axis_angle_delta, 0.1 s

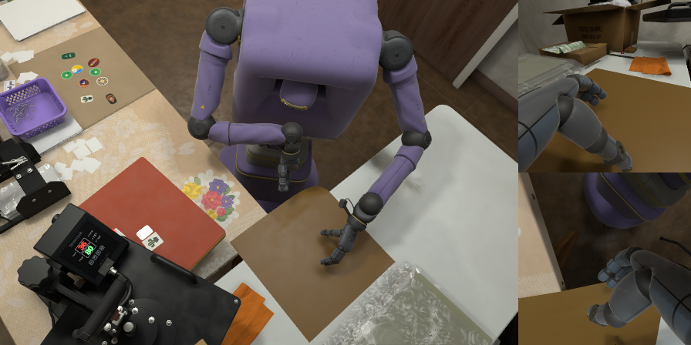R 391 -2 57, 88 2 -47, -46 20 -86, 40, tips 16 13 105, 26 68 106, 7 68 106. L 579 149 41, 9 -61 -79, -100 -6 -7, 83, tips 17 11 104, 26 -92 107, 7 -92 107. Camera 1002 -172 1279, -47 6 -88, -8 99 11

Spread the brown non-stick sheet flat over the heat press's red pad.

right position: -1.1 0.4 -1.9; rotation: -0.59 -0.78 0.19 7.7; gripper: 4.0; thumb: 0.0 0.0 0.0; index: 0.0 0.0 0.0; middle: 0.0 0.0 0.0
left position: 0.0 0.0 0.0
